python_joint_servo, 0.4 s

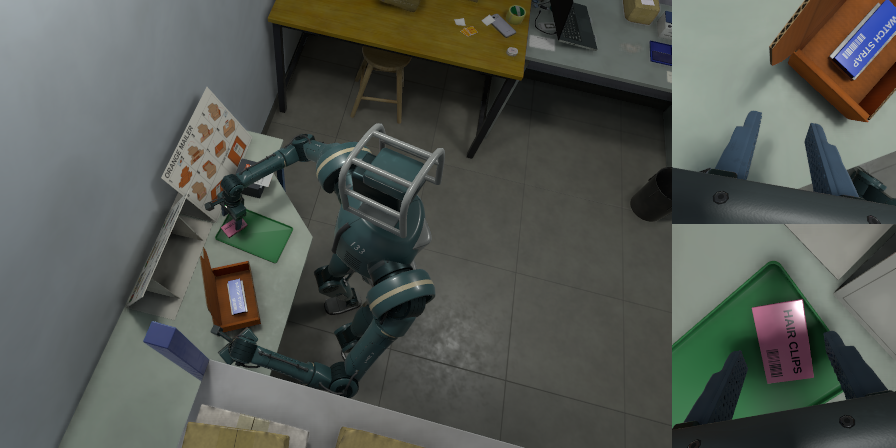R joints 7 48 -13 103 50 -85 -4, 422 -357 65, 18 9 -98, 39 -92 -1, 69. L joints 41 24 -36 91 54 -91 -28, 524 111 152, 16 -36 -92, -91 -40 -1, 40. Torso joints 461. Base. Camera 408 484 1671, -20 -39 -90, -94 34 5
right.servo_j([0.130, 0.839, -0.231, 1.797, 0.879, -1.481, -0.073])
right.gripper.move(0.069)
left.servo_j([0.717, 0.411, -0.636, 1.585, 0.936, -1.582, -0.489])
left.gripper.move(0.040)
torso.move(0.461)
base.move(0.000, 0.000, 0.000)

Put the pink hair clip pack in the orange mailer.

right.servo_j([0.116, 0.842, -0.222, 1.806, 0.868, -1.472, -0.049])
